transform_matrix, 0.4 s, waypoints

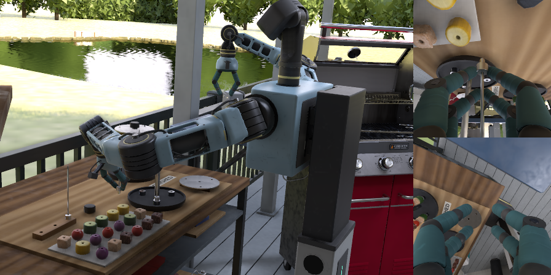R 443 -372 339, 0 0 -100, -88 -48 0, 27, tips 19 -22 131, 19 22 131, -19 22 131, -19 -22 131. L 500 179 104, -3 -55 -84, 100 -6 0, 12, tips 18 14 131, 19 -14 131, -19 -6 130, -19 6 130. Base. Camera -467 1403 639, 47 -85 -24, -87 -50 6
right matrix: 0.480 -0.877 -0.005 0.443 -0.877 -0.480 -0.001 -0.372 -0.002 0.005 -1.000 0.339; gripper: 0.027; thumb: 0.019 -0.022 0.131; index: 0.019 0.022 0.131; middle: -0.019 0.022 0.131; ring: -0.019 -0.022 0.131
left matrix: 0.046 0.998 -0.032 0.500 0.835 -0.055 -0.547 0.179 -0.548 -0.002 -0.837 0.104; gripper: 0.012; thumb: 0.018 0.014 0.131; index: 0.019 -0.014 0.131; middle: -0.019 -0.006 0.130; ring: -0.019 0.006 0.130
base: 0.000 0.000 0.000

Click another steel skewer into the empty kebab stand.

right matrix: 0.480 -0.877 -0.005 0.443 -0.877 -0.480 0.001 -0.373 -0.003 0.004 -1.000 0.338
left matrix: 0.434 0.857 -0.280 0.516 0.716 -0.516 -0.471 0.082 -0.548 0.004 -0.837 0.095; gripper: 0.000; thumb: 0.018 0.001 0.126; index: 0.019 0.006 0.122; middle: -0.019 0.011 0.121; ring: -0.019 -0.012 0.121
